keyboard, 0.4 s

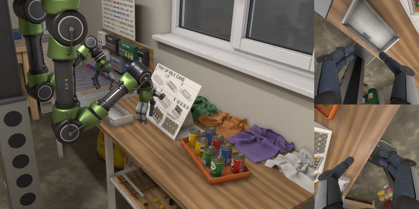R -35 644 1290, 0 100 0, -42 0 -91, 59, tips 0 -39 145, 12 37 147, -12 37 147. L -272 646 1649, 0 100 0, 93 0 -37, 59, tips 0 39 145, 12 -37 146, -12 -37 146. Base. Camera 1638, 1 41 91, 100 -1 0

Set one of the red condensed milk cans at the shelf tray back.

R> f1 s1 L> d1 s1 B -2 -119 -4.6
